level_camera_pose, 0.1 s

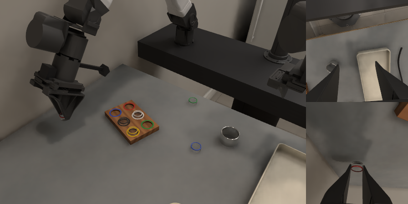R -216 431 471, -37 82 -43, 76 0 -65, 24. L 321 338 412, -3 100 -2, 75 1 -66, 75. Camera 480, 1 64 77, 100 -1 0
R446608368463582457576500435024 L580585353497600498575501434075

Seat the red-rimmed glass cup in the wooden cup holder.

R454602368465582455579500438023
